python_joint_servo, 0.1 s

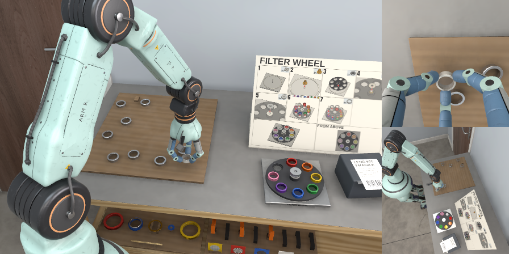R joints 35 24 118 8 33 -95, 336 -245 49, 0 0 -100, 60 80 0, 26, tips 0 -20 146, 19 10 146, -18 11 146. Torso joints 281. Base. Camera -483 -313 829, 78 5 -63, 5 -100 -2
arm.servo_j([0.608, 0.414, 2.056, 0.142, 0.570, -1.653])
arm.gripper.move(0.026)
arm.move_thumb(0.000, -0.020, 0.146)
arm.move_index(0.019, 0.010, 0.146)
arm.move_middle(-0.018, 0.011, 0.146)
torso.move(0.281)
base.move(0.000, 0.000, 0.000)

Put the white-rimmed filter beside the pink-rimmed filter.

arm.servo_j([0.672, 0.408, 1.984, 0.138, 0.655, -1.719])
arm.gripper.move(0.011)
arm.move_thumb(0.000, -0.012, 0.143)
arm.move_index(0.008, 0.004, 0.142)
arm.move_middle(-0.009, 0.005, 0.142)
